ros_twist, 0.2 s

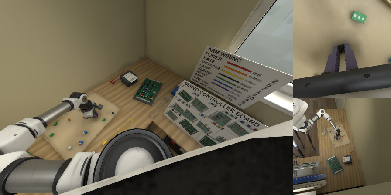R 630 261 23, 0 0 -100, -100 7 0, 13. Base. Head -15 55. Camera 240 -19 688, 56 -15 -82, -26 -97 0

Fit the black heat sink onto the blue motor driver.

twist: {linear: {x: 0.000, y: 0.000, z: 0.043}, angular: {x: 0.00, y: 0.00, z: 0.00}}
gripper: {position: 0.000}
cmd_vel: {linear: {x: 0.000, y: 0.000}, angular: {z: 0.00}}
head: {pan: 0.00, tilt: 0.00}
